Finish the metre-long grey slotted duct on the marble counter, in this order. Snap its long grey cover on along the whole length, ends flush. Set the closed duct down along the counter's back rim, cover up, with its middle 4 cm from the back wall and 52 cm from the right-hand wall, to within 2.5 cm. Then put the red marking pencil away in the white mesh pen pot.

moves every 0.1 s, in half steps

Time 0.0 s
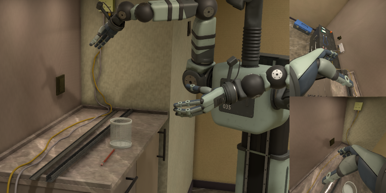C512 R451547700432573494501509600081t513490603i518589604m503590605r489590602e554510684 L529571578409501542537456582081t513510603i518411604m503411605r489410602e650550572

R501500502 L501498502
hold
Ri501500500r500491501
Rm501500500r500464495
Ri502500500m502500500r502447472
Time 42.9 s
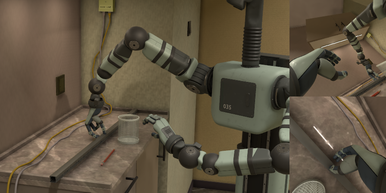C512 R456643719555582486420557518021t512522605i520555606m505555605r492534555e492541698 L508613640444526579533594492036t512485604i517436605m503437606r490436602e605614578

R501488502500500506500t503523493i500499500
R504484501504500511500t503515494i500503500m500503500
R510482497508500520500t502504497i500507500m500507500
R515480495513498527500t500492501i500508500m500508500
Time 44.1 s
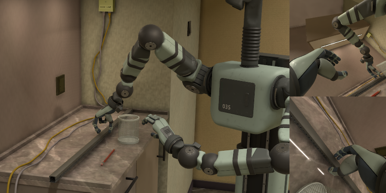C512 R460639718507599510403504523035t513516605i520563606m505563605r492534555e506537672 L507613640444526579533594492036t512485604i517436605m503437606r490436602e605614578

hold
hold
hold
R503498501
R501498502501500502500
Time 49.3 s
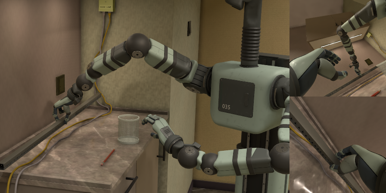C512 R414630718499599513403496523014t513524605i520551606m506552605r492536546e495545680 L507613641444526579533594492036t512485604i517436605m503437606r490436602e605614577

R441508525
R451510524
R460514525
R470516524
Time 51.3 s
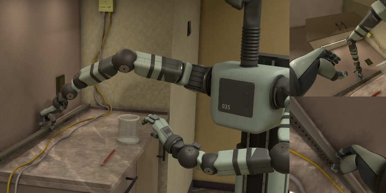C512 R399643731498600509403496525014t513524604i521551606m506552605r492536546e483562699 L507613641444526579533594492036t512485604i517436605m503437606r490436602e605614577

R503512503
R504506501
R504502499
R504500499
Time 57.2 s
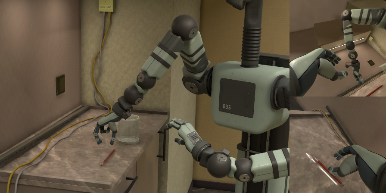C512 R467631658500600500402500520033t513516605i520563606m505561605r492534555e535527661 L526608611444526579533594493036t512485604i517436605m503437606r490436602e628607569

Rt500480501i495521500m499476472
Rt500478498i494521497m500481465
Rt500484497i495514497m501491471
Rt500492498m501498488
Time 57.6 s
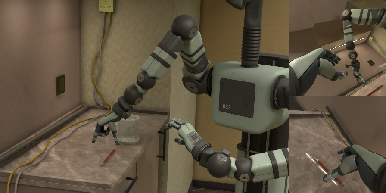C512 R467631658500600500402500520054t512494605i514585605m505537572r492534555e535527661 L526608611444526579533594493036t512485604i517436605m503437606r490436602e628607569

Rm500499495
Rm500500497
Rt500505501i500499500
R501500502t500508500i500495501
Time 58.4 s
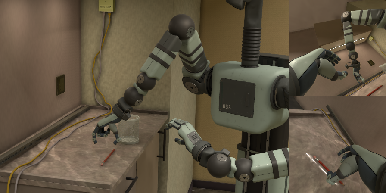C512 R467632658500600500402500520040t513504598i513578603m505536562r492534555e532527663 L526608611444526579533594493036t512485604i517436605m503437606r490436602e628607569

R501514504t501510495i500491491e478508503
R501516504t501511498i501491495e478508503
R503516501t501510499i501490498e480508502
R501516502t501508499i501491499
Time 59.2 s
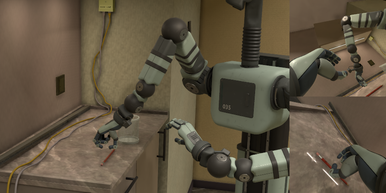C512 R467639659500600500402500519011t514523590i514557591m505536562r492534555e526530662 L526608611444526579533594493036t512485604i517436605m503437606r490436602e628607569

R501516504t500499500i500499500m500500501
R501514502t500502500i500498500m500500501
R501510502t501510497i502490496m500500498r500500498
R503506501t500501500i500501500m500500499r501500500
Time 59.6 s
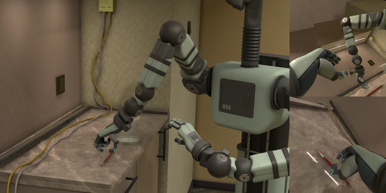C512 R467642659500600500402500519009t514523590i515552590m505537562r491534555e524532661 L526608611444526579533594493036t512485604i517436605m503437606r490436602e628607569

R503504501t500500501m500500501
Ri499505502m500500501
R501500502
hold
hold
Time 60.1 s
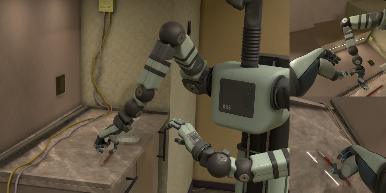C512 R467643659500600500402500519010t514523591i515556591m505537562r492534555e524533661 L526608611444526579533594493036t512485604i517436605m503437606r490436602e628607569

R501504502
R501510502
R501518502
R501524502
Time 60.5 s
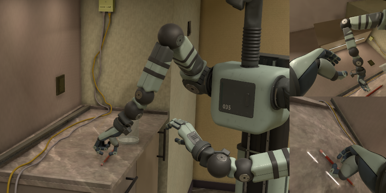C512 R467646659500600500402500519010t514523591i515556591m505537562r492534555e523535660 L526608611444526579533594493036t512485604i517436605m503437606r490436602e628607569

R501524502
R501522502
R501516502
R501512502
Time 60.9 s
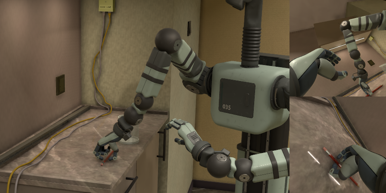C512 R467650659500600500402500519010t514523591i515556591m505537562r492534555e521538658 L526608611444526579533594493036t512485604i517436605m503437606r490436602e628607569

R501508502
R501506502
hold
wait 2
Rt500503500i500497501
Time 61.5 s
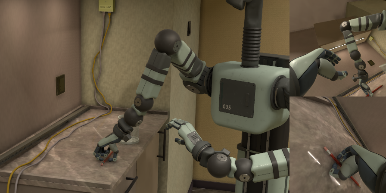C512 R467651659500600500402500519010t514523590i515555591m505537562r492534555e520540657 L526608611444526579533594493036t512485604i517436605m503437606r490436602e628607569

Rt500505500i500496500
Ri500495500
Ri500495500
hold
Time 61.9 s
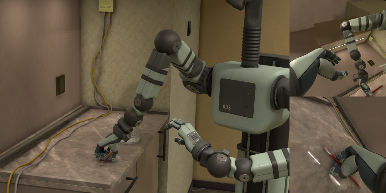C512 R467651659500600500402500519003t514528590i515550591m505537562r492534555e520540657 L526608611444526579533594493036t512485604i517436605m503437606r490436602e628607569

Ri500496501
Rt500501500i500496500
Rt500503500i500496500
Rt500504500i500496500
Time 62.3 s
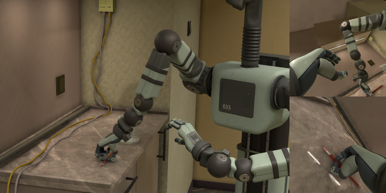C512 R467651659500600500402500519000t514529591i516547591m505537562r492534555e520540657 L526608611444526579533594493036t512485604i517436605m503437606r490436602e628607569

Rt501500500i500499500
Rt501502498i501498498m500500499r500500499
Rt501503498i501497498m500500497r500500497
Ri501496498
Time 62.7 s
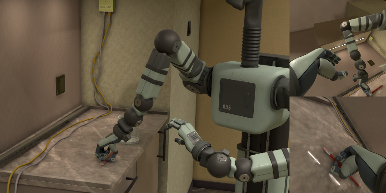C512 R467651659500600500402500519000t515530590i516546591m505537560r492534553e520540657 L526608611444526579533594493036t512485604i517436605m503437606r490436602e628607569

Ri500497499m500500497
Rm500500497r500500498
Rr500500498
hold
Rm500500498r500500498
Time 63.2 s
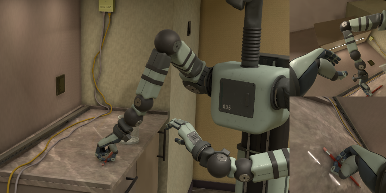C512 R467651659500600500402500519000t515530590i516546591m505537557r492534550e520540657 L526608611444526579533594493036t512485604i517436605m503437606r490436602e628607569

R501498502
R501492502
R501486502m500501498r500501499
R501476502
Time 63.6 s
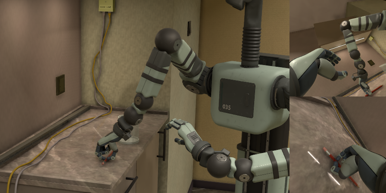C512 R467649659500600500402500519000t515530590i516546591m505537554r492535549e521538658 L526608611444526579533594493036t512485604i517436605m503437606r490436602e628607569

R501466502
R499456504501502502500
R495446510499506504500
R489440518501510510500
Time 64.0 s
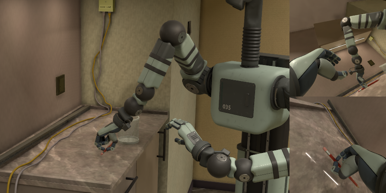C512 R467641660498600500402498521000t515530590i516546591m505538554r492535549e525532661 L526608611444526579533594493036t512485604i517436605m503437606r490436602e628607569

R482436529500518515500e519468521
R477434534500524521500e512472524
R473434540501526523500e515480514
R469436543501528525500e521490502
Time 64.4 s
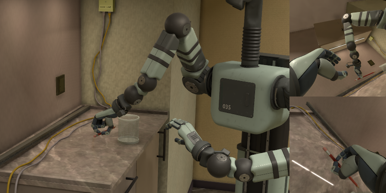C512 R461628666485599502408485536000t515530590i516546591m505538554r492535549e529526665 L526608611444526579533594493036t512485604i517436605m503437606r490436602e628607569

R469436543502530527500e511490507
R471436542502530527500e501492510
R471438542501528525500
R474442544501528525500
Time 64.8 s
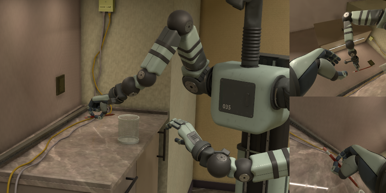C512 R454614675468594508422469554000t515530590i516546591m505538554r492535549e531523667 L526608611444526579533594493036t512485604i517436605m503437606r490436602e628607569

R480448544502528527500
R488454543502530527500e491506497
R495462544500530527500e485506498
R498466547500528525500
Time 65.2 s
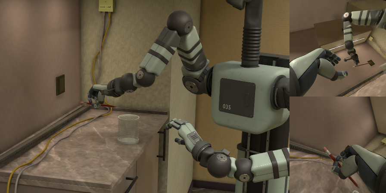C512 R450603686452586518445454570000t515530590i516546591m505538554r492535549e531524667 L526608611444526579533594493036t512485604i517436605m503437606r490436602e628607569

R498468547501528525500
R500468546502530527500
R499468544502530527500
R501470544501528525500
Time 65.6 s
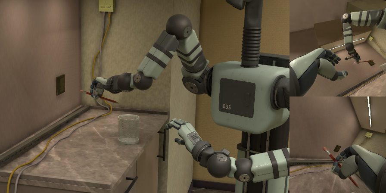C512 R449596696442575531471445579000t515530590i516546591m505538554r492535549e530527663 L526608611444526579533594493036t512485604i517436605m503437606r490436602e628607569

R505472542501528525500
R509474541502530527500
R514480539502530527500
R520484538501528525500
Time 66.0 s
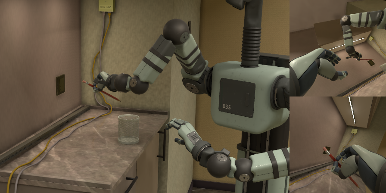C512 R451591705437564545499442581000t515530590i516546591m505538554r492535549e527531661 L526608611444526579533594493036t512485604i517436605m503437606r490436602e628607569

R523488535501528525500
R528488535501530525500
R528488535502530527500e488528483
R525490534501528525500e488528483
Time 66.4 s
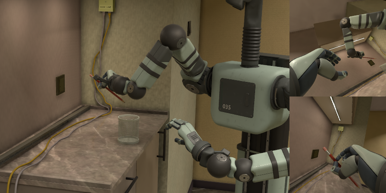C512 R456588711437553557523443579000t515530590i516546591m505538554r492535549e525535658 L526608611444526579533594493036t512485604i517436605m503437606r490436602e628607569

R525490532501528525500
R528490529500530525500
R530494528500530527500e488528487
R532496523502530527500e494532481
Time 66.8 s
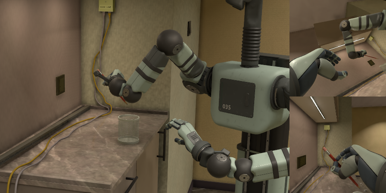C512 R462586719443539572553451569000t515530590i516546591m505538554r492535549e522540656 L526608611444526579533594493036t512485604i517436605m503437606r490436602e628607569

R535498518501528525500e491528484
R538500513501528525500e492526488
R538502513501530525500e495530485
R538500513501530525500e494526487
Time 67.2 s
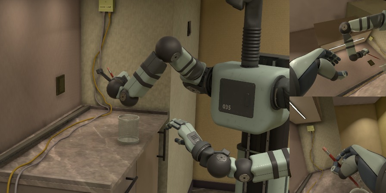C512 R470586721453528584574461555000t515530590i516546591m505538554r492535549e521545653 L526608611444526579533594493036t512485604i517436605m503437606r490436602e628607569

R538500513500528525500e490516495
R536502514501526525500e491516497
R531502513500524521500e489514499
R524502511501520516500e490512501
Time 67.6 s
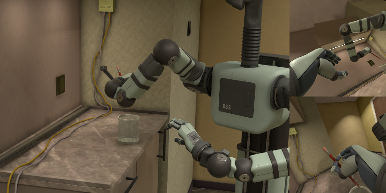C512 R478586724465521591588475539000t515530590i516546591m505538554r492535549e519547652 L526608611444526579533594493036t512485604i517436605m503437606r490436602e628607569

R518500509499514511500e495510497
R512500505500508506500
hold
Rt500503499i501496498r499501499
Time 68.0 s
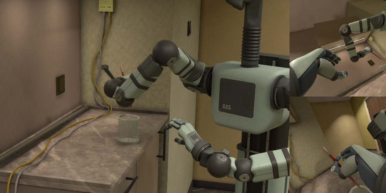C512 R480586725469520593591478535000t515530590i516546591m505538554r492535549e519548652 L526608611444526579533594493036t512485604i517436605m503437606r490436602e628607569

hold
hold
R501508504
R501520502
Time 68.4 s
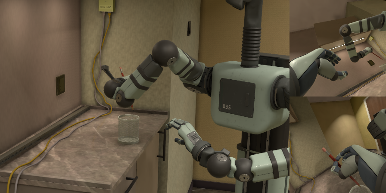C512 R480587725469520593591478535000t515530590i516545591m505538554r491536548e518548652 L526608611444526579533594493036t512485604i517436605m503437606r490436602e628607569

R500538500
R502554499
R502564499
R500568500
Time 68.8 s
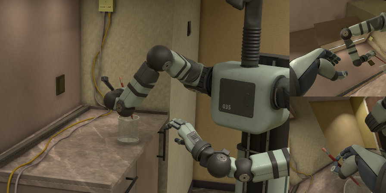C512 R479599724469520593591478535000t515530590i516545591m505538554r491536548e514553653 L526608611444526579533594493036t512485604i517436605m503437606r490436602e628607569

R500566500
R500560500
R503550501
R503540501
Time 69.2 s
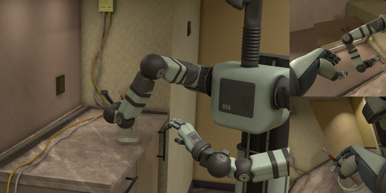C512 R479610724469520593591478535000t515530590i516545591m505538554r491536548e508560654 L526608611444526579533594493036t512485604i517436605m503437606r490436602e628607569

R503532501
R501526502
R501518502
R503512501
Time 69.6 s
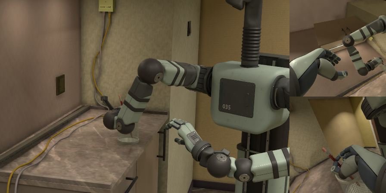C512 R479616724469520593591478535000t515530590i516545591m505538554r491536548e506565654 L526608611444526579533594493036t512485604i517436605m503437606r490436602e628607569

R503506501
hold
hold
Ri500497499
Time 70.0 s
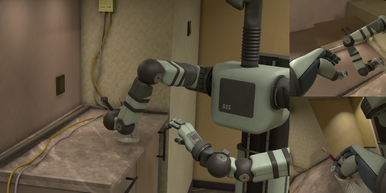C512 R479617724469520593591478535000t515530590i516545591m505538554r491536548e506565655 L526608611444526579533594493036t512485604i517436605m503437606r490436602e628607569

Rt500501500i500499500
Rt500499500i500501500
hold
Rt500499500
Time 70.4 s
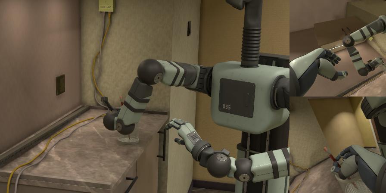C512 R479617724469520593591478535000t514529590i516546591m505538554r491536548e506565655 L526608611444526579533594493036t512485604i517436605m503437606r490436602e628607569

Rt500498500i500502500
Rt500495500i499507500m500499504r500499503
Rt500492501i499510500m500499506r501498505
Rt499490500i498511500m500499506r501498506
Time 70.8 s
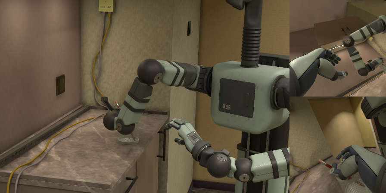C512 R479617724469520593591478535010t514523591i515554591m505536558r492534551e506565655 L526608611444526579533594493036t512485604i517436605m503437606r490436602e628607569

Rt499490500i498510500m500500504
Rt499494500m500500503r500500503
Rt500498500
Rt500499500i500502500
R502496499t500496500i500505500
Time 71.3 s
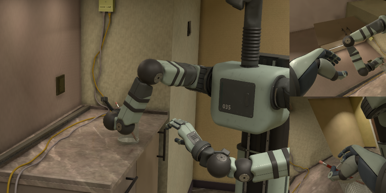C512 R479617724469520593591478535021t514516590i514562591m505536562r492534555e506565655 L526608611444526579533594493036t512485604i517436605m503437606r490436602e628607569

R505490494t499492501i499508501
R507484487
R509476481
R513468473
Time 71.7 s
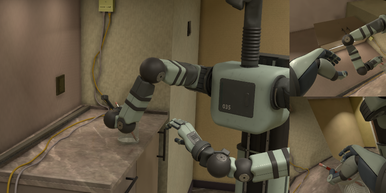C512 R480614721469520593591478535032t513508591i513570592m505536562r492534555e509563653 L526608611444526579533594493036t512485604i517436605m503437606r490436602e628607569

R515462468
R516458464
R517454459
R517456459
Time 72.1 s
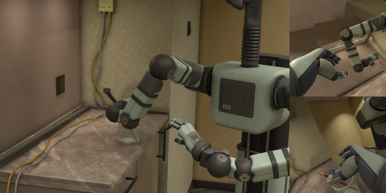C512 R483605713469520593591478535033t513508591i513570592m505536562r492534555e518559648 L526608611444526579533594493036t512485604i517436605m503437606r490436602e628607569

R514460464
R511470476
R508480485
hold
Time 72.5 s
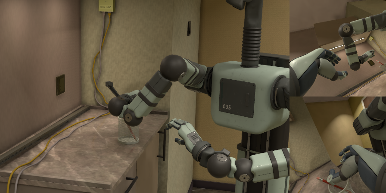C512 R485598706469520593591478535033t513508591i513570592m505536562r492534555e526560644 L526608611444526579533594493036t512485604i517436605m503437606r490436602e628607569

R503498501
R501500504
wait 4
R502500506
hold
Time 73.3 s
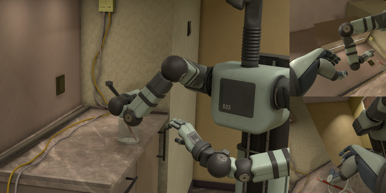C512 R485598706469520593591478535033t513508591i513570592m505536562r492534555e526560644 L526608611444526579533594493036t512485604i517436605m503437606r490436602e628607569

hold
hold
hold
hold
